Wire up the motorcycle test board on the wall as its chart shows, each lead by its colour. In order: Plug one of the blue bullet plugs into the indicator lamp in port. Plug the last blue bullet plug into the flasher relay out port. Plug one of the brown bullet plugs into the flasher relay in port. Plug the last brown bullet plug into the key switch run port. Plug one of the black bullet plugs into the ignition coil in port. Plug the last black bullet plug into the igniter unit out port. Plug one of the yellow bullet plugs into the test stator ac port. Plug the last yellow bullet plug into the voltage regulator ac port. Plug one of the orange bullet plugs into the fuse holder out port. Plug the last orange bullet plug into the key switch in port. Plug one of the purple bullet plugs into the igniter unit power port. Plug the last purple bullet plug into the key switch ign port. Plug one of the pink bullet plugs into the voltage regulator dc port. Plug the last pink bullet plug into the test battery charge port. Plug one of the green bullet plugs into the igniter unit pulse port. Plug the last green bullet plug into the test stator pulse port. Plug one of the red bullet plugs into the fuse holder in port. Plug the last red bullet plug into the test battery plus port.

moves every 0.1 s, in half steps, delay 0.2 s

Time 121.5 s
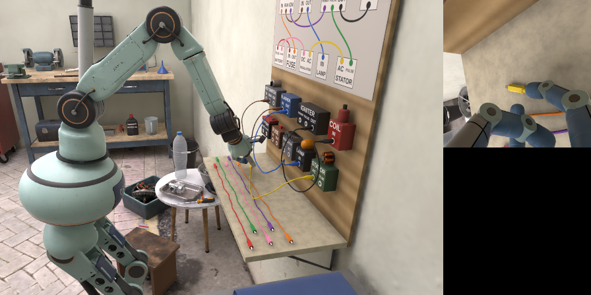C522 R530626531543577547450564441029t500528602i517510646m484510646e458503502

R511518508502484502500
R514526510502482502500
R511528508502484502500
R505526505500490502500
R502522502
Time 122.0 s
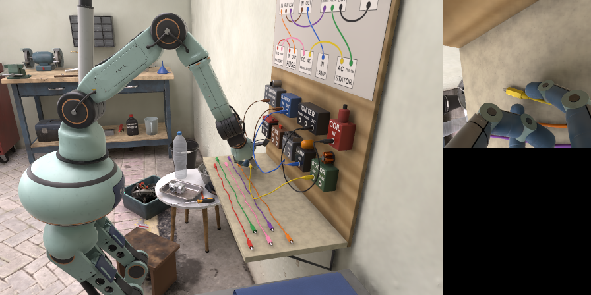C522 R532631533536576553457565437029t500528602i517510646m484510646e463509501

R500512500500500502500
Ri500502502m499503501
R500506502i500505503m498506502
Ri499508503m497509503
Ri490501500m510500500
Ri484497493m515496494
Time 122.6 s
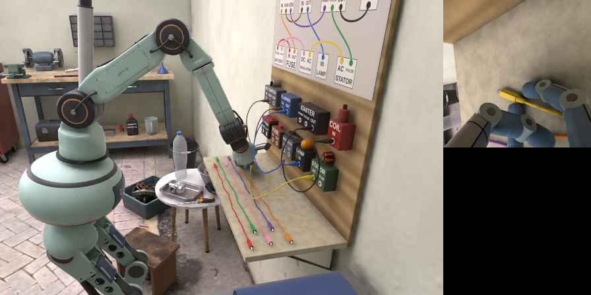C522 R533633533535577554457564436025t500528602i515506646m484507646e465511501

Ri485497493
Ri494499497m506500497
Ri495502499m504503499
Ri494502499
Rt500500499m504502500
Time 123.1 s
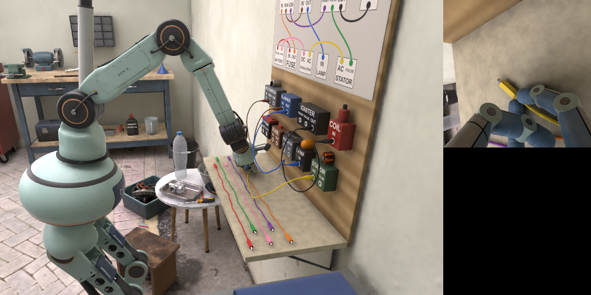C522 R533634533535577554457564436015t500528602i507504643m491504644e465512501

hold
hold
hold
R492488499
R479472497
R456462491500502502500i494499497m505500498
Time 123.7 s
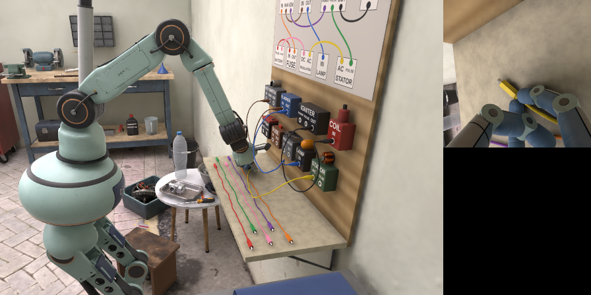C522 R532634533535577554457564436016t500528601i507506644m490505645e464511501

R435462484499504506500t500500501i492497496m508498497
R418464478500506510500i490497495m510498496
R411462471502510514500i489497494
R422460463503518518500t500500498i487497493
R437458457503524522500
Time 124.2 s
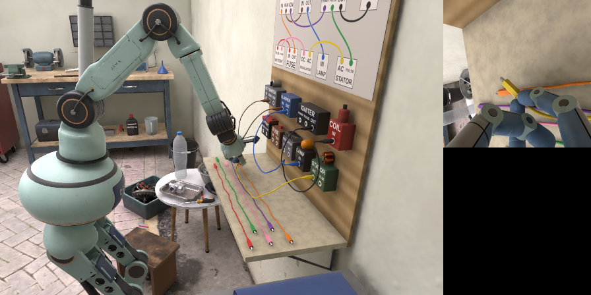C522 R516624529533578552452562438015t500528602i505507644m492505645e452497499

R459460454503528522500
R475462453503530518500
R490464451502530516500
R505466451502530514500
R523470450502530512500
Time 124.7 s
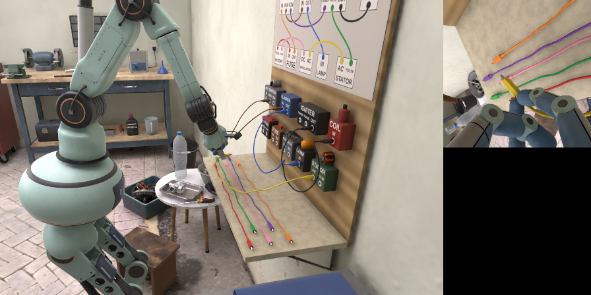C522 R503613517533582547429554455015t500528600i504506644m491505646e438486496

R535476452502528510500
R545482453501528508500
R551486452501528508500
R557488453501528508500
R564488458501526506500
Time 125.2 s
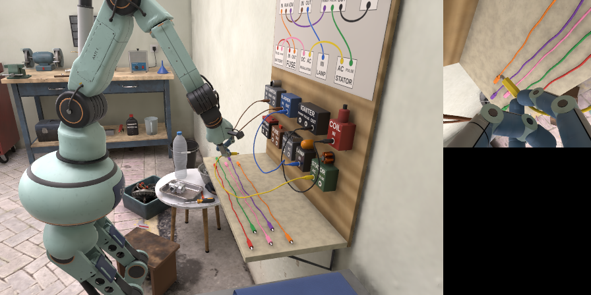C522 R512606503536584540414547479014t500528600i504506644m491505646e436486493

R582490465500522502500
R591494476500518498500
R590498490499510496500
R577500502499502492500
R558502509499498492500
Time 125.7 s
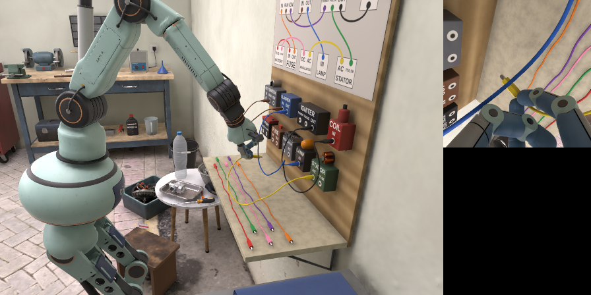C522 R533603493541585533410544497015t500528600i504506644m491504646e446492490

R542502510499498494500
R521500505
hold
R500500502500500498500
hold
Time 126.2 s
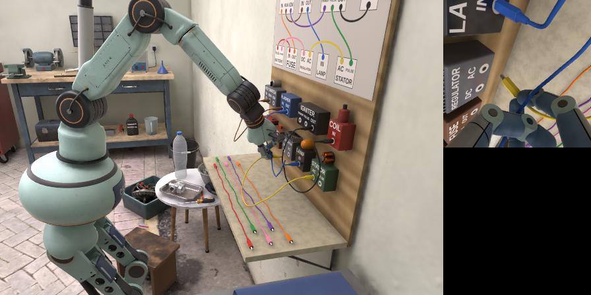C522 R545604495544584532412548496015t500528600i504507644m491504646e451496490

hold
hold
hold
hold
hold
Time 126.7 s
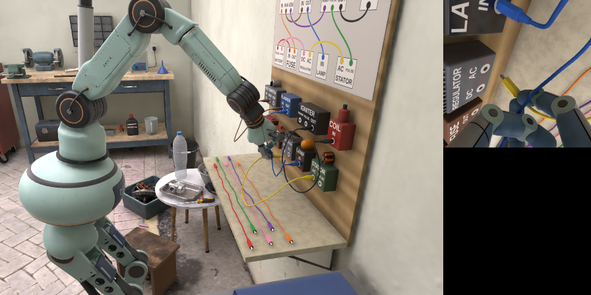C522 R545604495545583532413549496015t500528600i504507644m491504646e451496491

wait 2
R506498499501490496500
R512496498503480491500
R516496500502480490500
R518498501501484492500
R516500502501490496500
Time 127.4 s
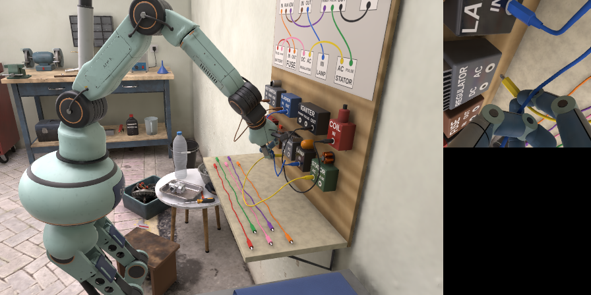C522 R547603495545581538416553487015t500528600i504507644m491504646e452498489

R512500502
R512498502
R513498504
R513498504
R512498502
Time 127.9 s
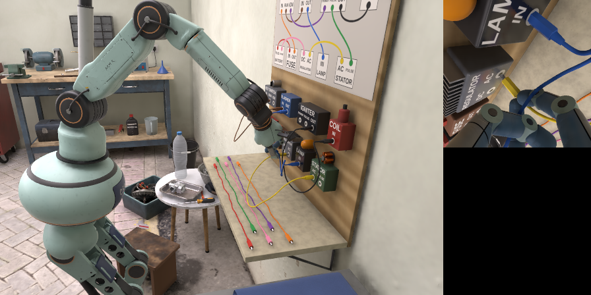C522 R550603496544580541418554483015t500528600i504507644m491505646e455501488

hold
hold
hold
R508500501
R510500500
Ri490493493
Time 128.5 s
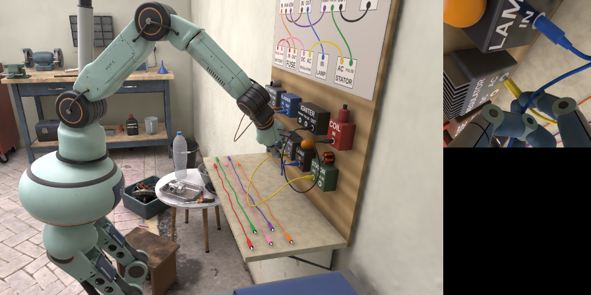C522 R552602496544580541418554483018t500528600i503510645m490507646e456501488

Rt500500501
hold
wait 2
R506500501
R510500502
R514500502
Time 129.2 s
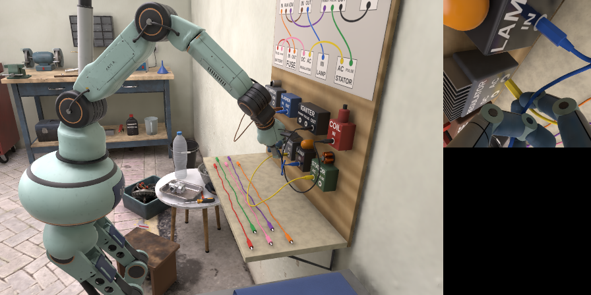C522 R552602496544580541418554483018t500528601i503510645m490507646e456502488

R514502502
R514502502500502498500
R514500502
R510500502
R506500501
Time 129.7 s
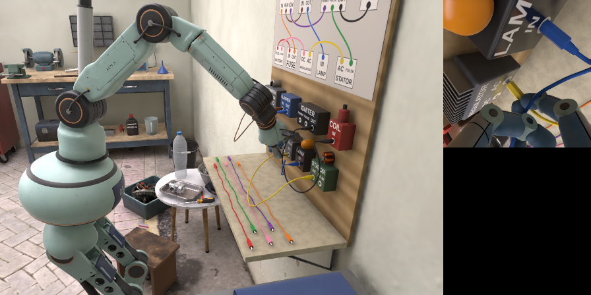C522 R553602496544580541418554483021t500528601i502513645m489509647e457503488

R502500500
R502500500
R502500500
hold
hold
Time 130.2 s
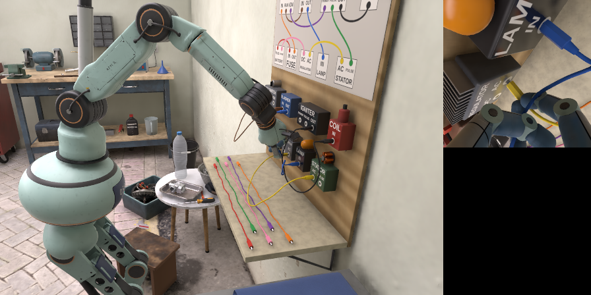C522 R553602497544580540418554483020t500528601i503512645m489508647e456502488

Rt500499499i505502499m494504500
Ri508504499m493504499
hold
Rt500500501i510504501m494503500
Ri508499502m498500500
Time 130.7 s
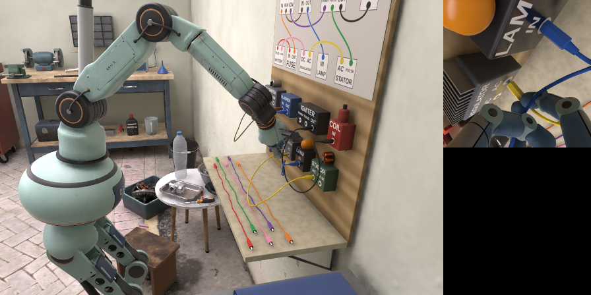C522 R554602497545580540418555484024t500527600i507513643m485510646e456502488

Rt500501502i506497503m500499501
Ri503496502
Ri501497501m501498500
Ri500497501
hold
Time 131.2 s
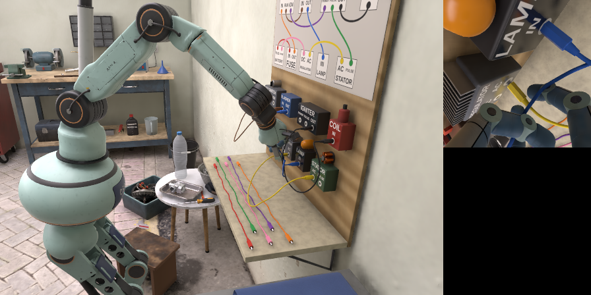C522 R553602496545580540418555484030t500528602i516511646m483511647e456502488

hold
R496504501
R492508503
R490508503
R490506503
R492504501
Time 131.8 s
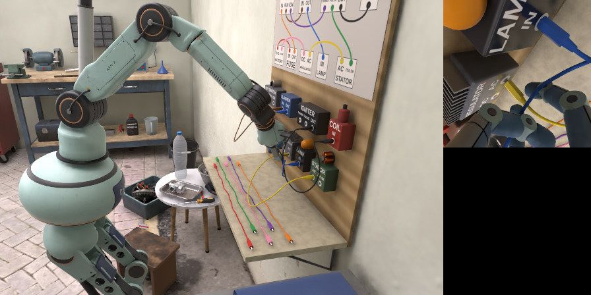C522 R552604497545580540418555484029t500528602i516510647m483510646e456502489

hold
hold
hold
Ri492495500m508496500
Ri484491491m516491491
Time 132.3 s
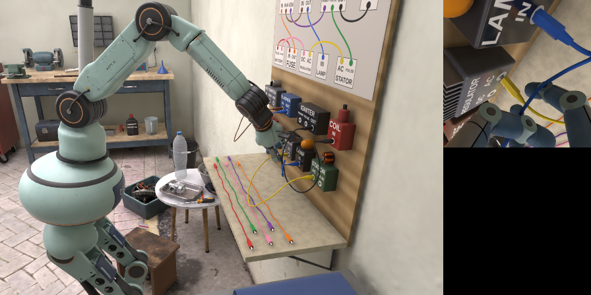C522 R551604497545580540418555484029t500528602i516510647m483510646e456501489

Ri484491491m516491491
Ri485491490m515491490
Ri485492489m515493489
hold
Rt500500498m516495489
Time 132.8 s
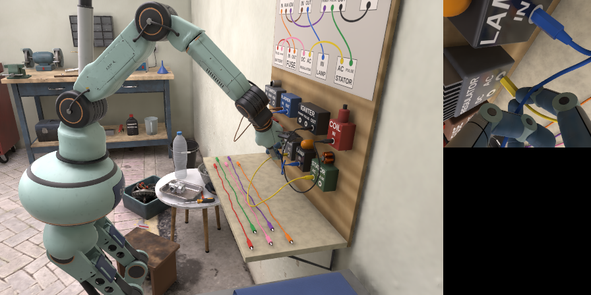C522 R551604497545580540418554484013t500528602i507502643m492502642e455501489

Rt500499498m516496490
Ri485495490
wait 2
R509498503
R512498502
R517498504
